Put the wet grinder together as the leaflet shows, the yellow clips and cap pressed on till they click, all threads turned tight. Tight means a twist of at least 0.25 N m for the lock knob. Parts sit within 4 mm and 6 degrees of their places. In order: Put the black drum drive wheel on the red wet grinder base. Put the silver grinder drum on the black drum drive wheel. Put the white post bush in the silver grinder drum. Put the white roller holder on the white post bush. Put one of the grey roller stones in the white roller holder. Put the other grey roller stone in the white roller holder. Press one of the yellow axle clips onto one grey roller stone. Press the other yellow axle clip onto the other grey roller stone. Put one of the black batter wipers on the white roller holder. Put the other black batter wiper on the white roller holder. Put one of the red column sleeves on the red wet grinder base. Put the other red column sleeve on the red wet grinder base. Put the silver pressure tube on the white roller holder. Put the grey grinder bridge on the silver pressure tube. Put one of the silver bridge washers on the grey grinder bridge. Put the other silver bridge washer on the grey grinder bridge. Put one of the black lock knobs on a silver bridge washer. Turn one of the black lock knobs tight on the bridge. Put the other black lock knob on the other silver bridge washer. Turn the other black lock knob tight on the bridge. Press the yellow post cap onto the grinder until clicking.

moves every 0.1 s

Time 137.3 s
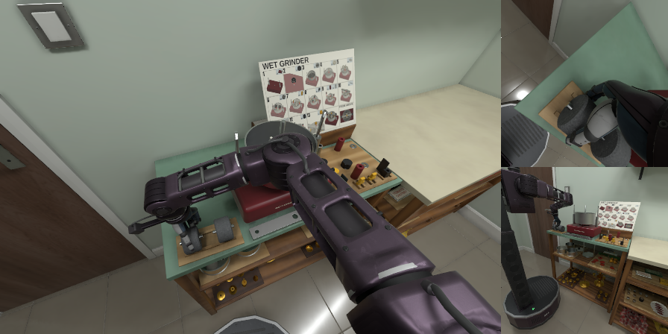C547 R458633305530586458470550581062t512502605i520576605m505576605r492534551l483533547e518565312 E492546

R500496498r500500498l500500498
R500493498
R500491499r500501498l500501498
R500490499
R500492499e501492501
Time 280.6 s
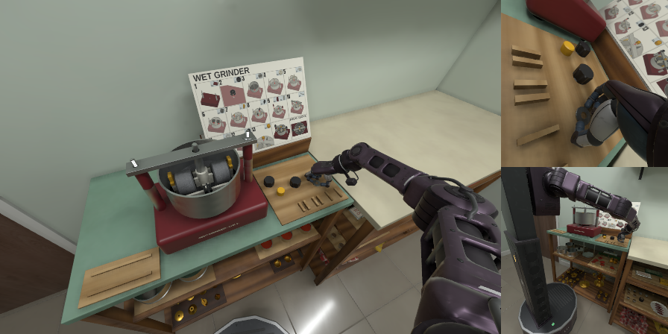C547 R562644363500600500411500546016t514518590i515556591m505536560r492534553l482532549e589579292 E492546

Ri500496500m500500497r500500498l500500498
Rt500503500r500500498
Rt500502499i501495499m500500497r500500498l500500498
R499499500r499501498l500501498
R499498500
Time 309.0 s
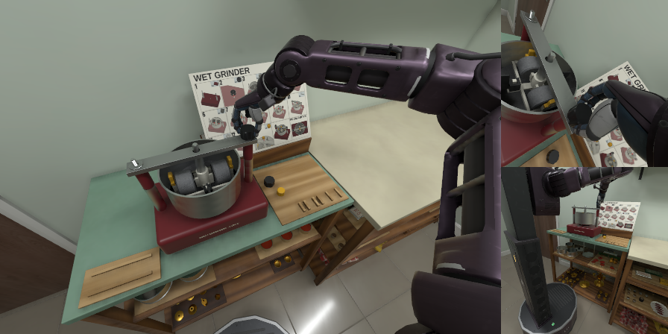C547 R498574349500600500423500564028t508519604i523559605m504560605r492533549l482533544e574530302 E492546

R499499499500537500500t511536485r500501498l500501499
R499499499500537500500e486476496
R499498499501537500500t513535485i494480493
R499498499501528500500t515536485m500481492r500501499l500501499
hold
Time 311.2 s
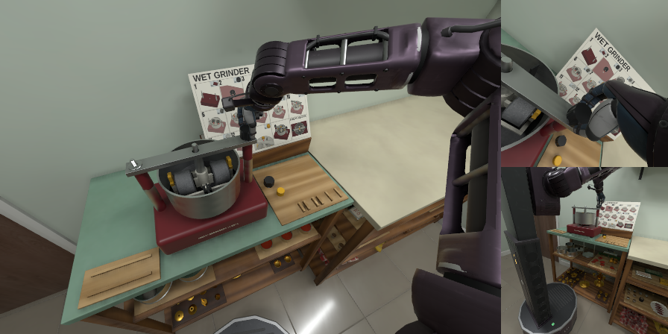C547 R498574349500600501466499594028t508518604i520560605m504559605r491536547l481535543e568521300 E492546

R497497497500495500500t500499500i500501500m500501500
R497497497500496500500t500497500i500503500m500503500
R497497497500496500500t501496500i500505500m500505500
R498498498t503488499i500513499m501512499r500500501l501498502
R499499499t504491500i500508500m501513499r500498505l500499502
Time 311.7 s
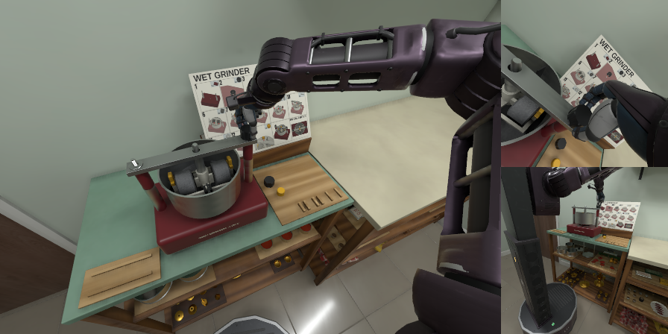C547 R498573349500600500459500591042t509512604i520567606m504566606r491536548l482535543e569521300 E492546

R500498500t503495500i500504500m501507499r500499504l500499504
R500492499500499499500t502500500m501500500
R501486499m500497500r500500502l501498503
R507483503500497500500l501499503
R516487508500493500500r500500502
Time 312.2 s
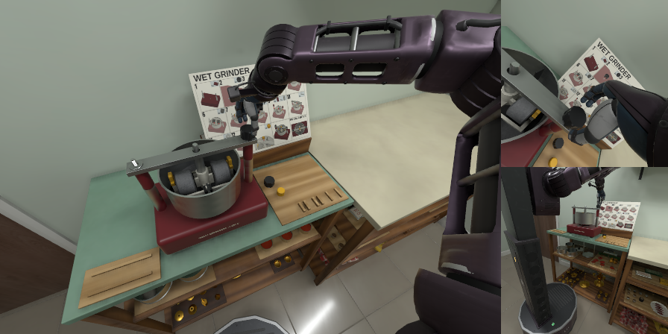C547 R499569350500600500457500590051t512507604i520571605m505571605r491534553l482533548e571520299 E492546

R527507514500486500500t500501501r500500502
R534529519500480500500l500500501
R533546520500476500500e525538501
R527553518500474500500r500499501e516539504
R519557514501472500500
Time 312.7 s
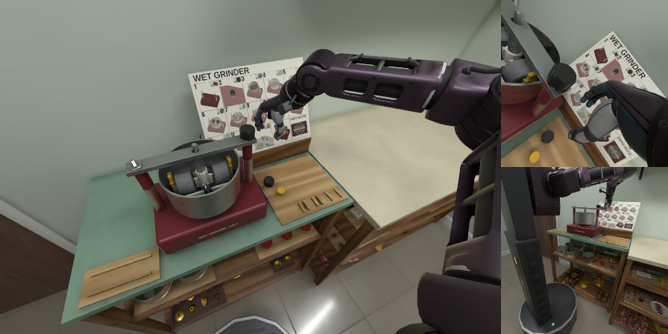C547 R514583358500600500429500570050t512508605i520571605m505571605r491534555l482533550e581535299 E492546

R513560511501471500500
R507562507501472499500
R502562504501473499500
R498558501501476500500e485539510
R497551500501480500500e483533509
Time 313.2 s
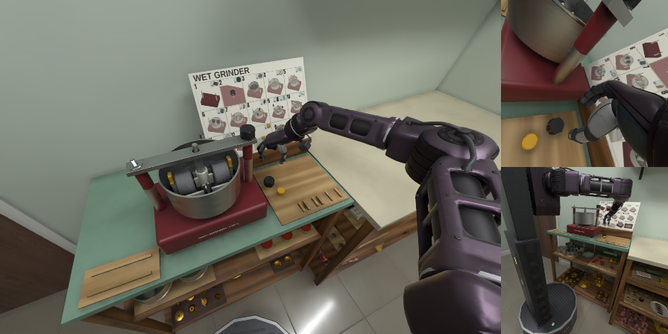C547 R518614362500600500405500530050t512508605i520571605m505571605r491533555l482533550e578558304 E492546

R497542499501485500500e484527507
R498534499500489500500
R499524499500494500500
R499516499501497499500
R499507499501499499500
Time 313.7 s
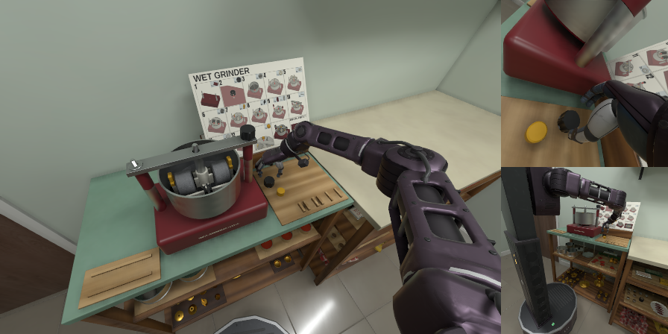C547 R517631362500600500401500514050t512508605i520571605m505571605r491533555l482533550e572568307 E492546

hold
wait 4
R500500499
hold
hold
hold
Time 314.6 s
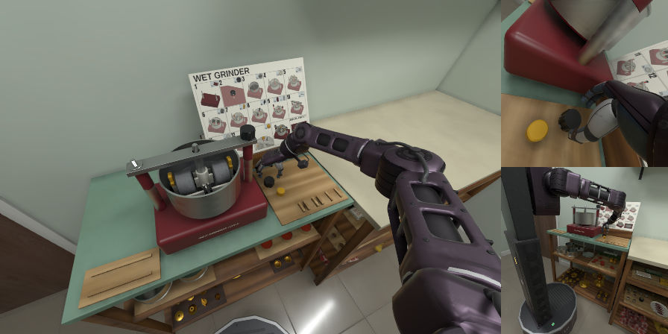C547 R517631362500600501401500513050t512508605i520571605m505571605r491533555l482533550e572569307 E492546

R499504499
R500509499500499500500
R500514499
R499516499
R499514499
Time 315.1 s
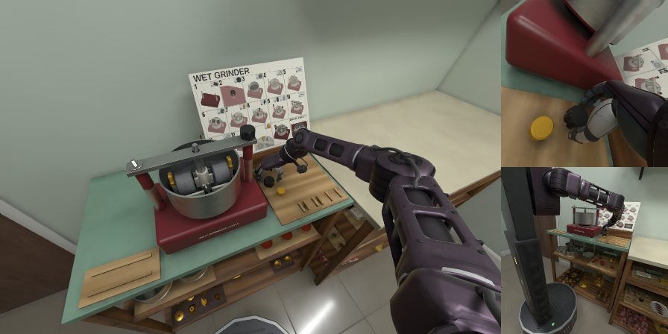C547 R517637362500600500401500512050t512508605i520571605m505571605r491533555l482533550e570572307 E492546

R499509499500500500500
R499505499
R499501499
hold
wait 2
Rt500510500i500488500m500488501
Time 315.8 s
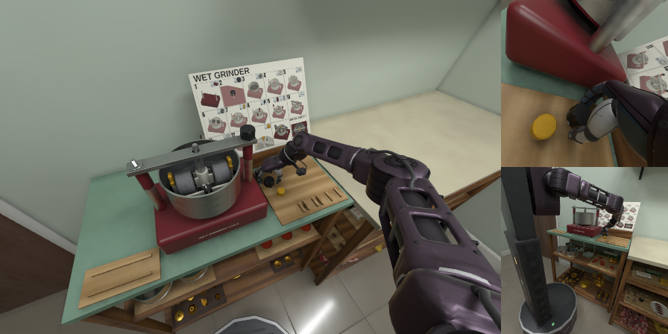C547 R517639362500600500401500512050t512508605i520571605m505571605r491533555l482533550e569574307 E492546

hold
Rt500510500i500493500m500493500
Rt501510498i499495499m500496498r500500499
Rt502524493i498489497m500490496r500500498l501500498
Rt504533487i498483495m500484494r500500497
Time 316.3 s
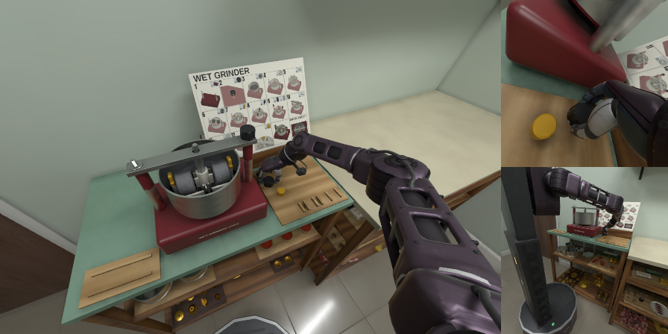C547 R517639362500600500401500512033t512516605i520562606m505562605r491533555l482533550e569574307 E492546

Rt503530489m500485494
Rt502526491m499485495r500500498l501500498
R500495499t501518495i498487497m499489497r500500498
R500488499t501517496i498488498m500490498r500500498l500500498
R500476498t501516496i499490498m501492498r500500498l500500498
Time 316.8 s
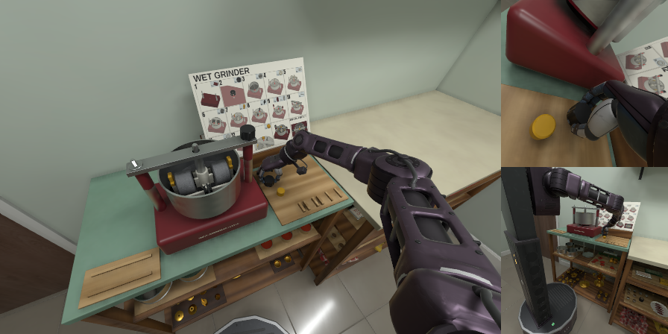C547 R517638362500600500401500512031t513517604i520561605m505560605r492533551l483533546e570573307 E492546

R500463498t501515497m500493498r500500498e511477499
R502451497t501514497i499492498m500494498r500501498l500501498e514470498
R502440496500499500500r500501498e514467497
R502434494t501515497e514466495
R502431492t501519496i499490498m500492498r500501499l500501499e512465494
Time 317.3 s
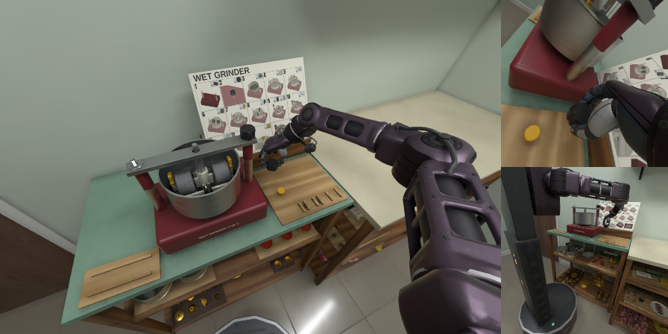C547 R518612361500600501401500512032t512516604i520561605m505560605r492534548l482534544e576558305 E492546

R501431489499499500500t501523494i499488497m500490497e510466493
R500432486499498500500t502524493i498487497m500489496r500501499
R500432483500498500500i498487497r500501499
R500434479500498500500t502522494
R499435476499497500500e505470490
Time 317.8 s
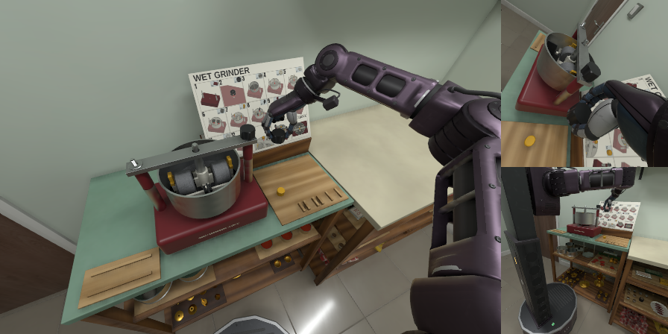C547 R519578354500600501400500509031t512517604i520561605m505560605r492535547l482535543e581543301 E492546

R498436472499497500500i499488497m500490497r500501500e504464487
R496439468500497500500t502521495e504460483
R495441463500497500500t502520495i498489498m500491498e505463481
R493445458499496500500t502519496e504470483
R491449454499495500500t501518496i498490498m500492498e503478486
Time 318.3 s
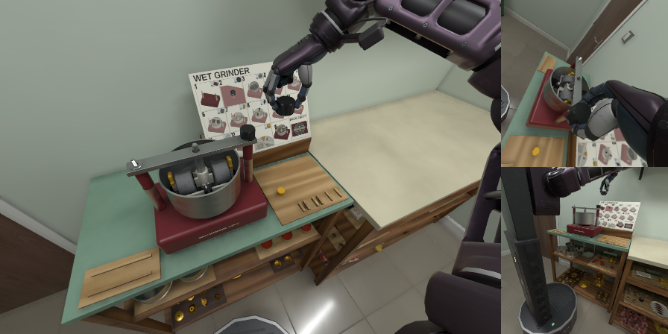C547 R518550340500600501400500504031t512517604i520561605m505560605r492536547l482535543e583525293 E492546

R486455451500495500500t501517496e502481486
R481461447500495500500t501517496i499491498m500493497e501481486
R475470444499495500500t501516497m500493498e498481488
R467479443499494500500e493481492
R457490448499494500500t501517496i499490498e486482497
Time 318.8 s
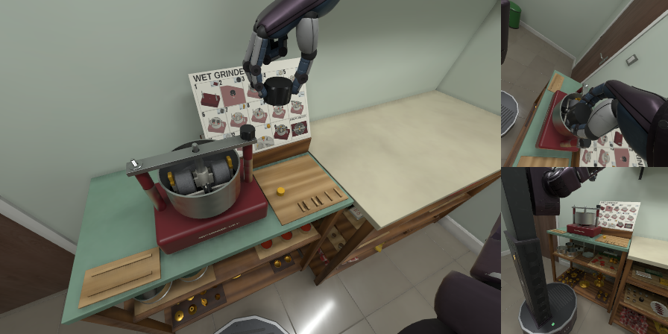C547 R508530311500600501400500495032t512516605i520561605m505560605r492536547l482535543e583515287 E492546

R448500455499493500500t501518496e477482504
R442510467499493500500e467485511
R437517480500493501500e458488517
R434522493500493501500e450494522
R434525505499492501500e445500524
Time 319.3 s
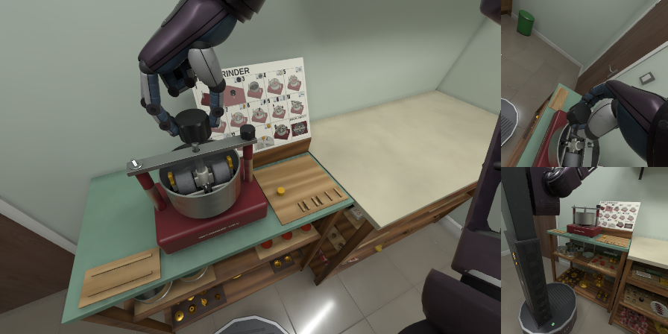C547 R480535297501600501401501483032t512516605i521561605m505560606r492536547l482535543e565507293 E492546

R436527515499492501500e442508525
R439528524500492501500e442516525
R443529530500493501500e443522523
R446531535500493501500e442528520
R451532536501493501500e446531514
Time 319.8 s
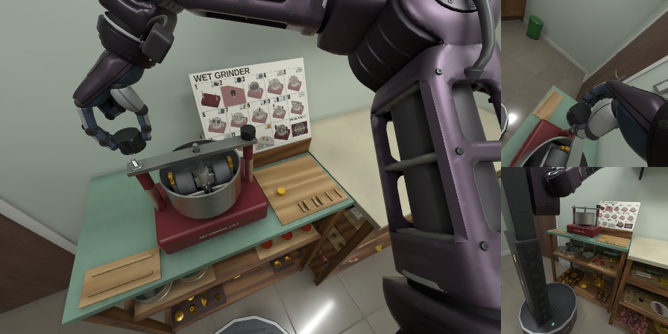C547 R454547307501600499404501472032t512516605i521561605m505560606r492536547l482535543e535515304 E492546

R458533535501493502500t502517496i498491498e450533510
R468533530501495501500
R478533523501496501500
R487528514501497501500
R494522506t502518496i499490498m500492497
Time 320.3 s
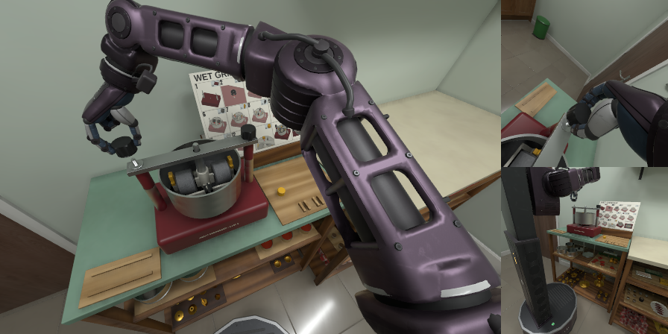C547 R437564322500600500408500462032t512516605i520561605m505560606r492536547l482535543e517529307 E492546

R498513501t502516497i499491498m500493498
R500506500t501513497i499492498m500494498
hold
R499500499
Rt501516497
Rt501518496i499491498m500493498
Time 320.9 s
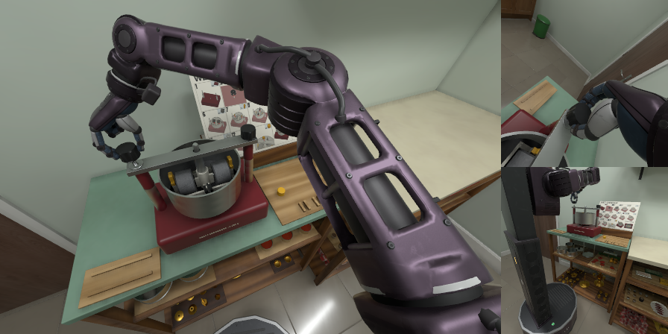C547 R436567323500600500408500462032t513516604i520561605m505560605r492536547l482535543e517531308 E492546

hold
R500501499t501518496
R499503500
R499505500499500500500
R499506500
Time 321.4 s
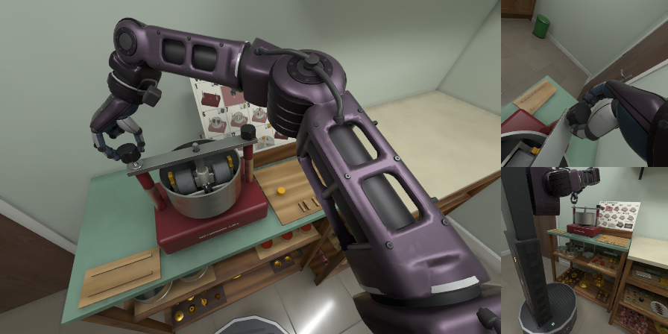C547 R436568323500600500408500461032t512516604i521561605m505560605r492536547l482535543e517532308 E492546

R499506499
R500507499
R500508499
R500507499
R500505498500505500500
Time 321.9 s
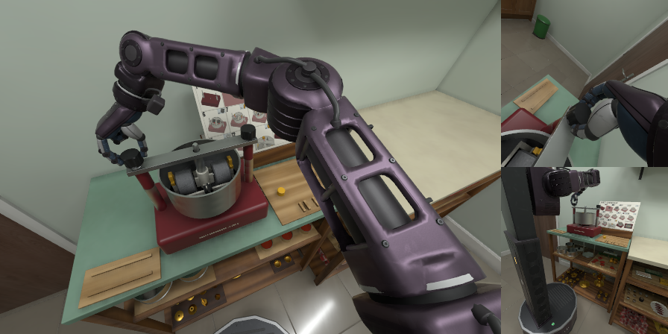C547 R436572324500600499408499461032t512516604i521561605m505560605r492536547l482535543e517534309 E492546

R500502498500514500500e512500504
R500501498500529500500
R500501499500545499500t504520496i498490498m500492498
R500500498500553500500t504522495i498489498m500491497e509445478
R501501498500553500500t504524493i498488497m499489496
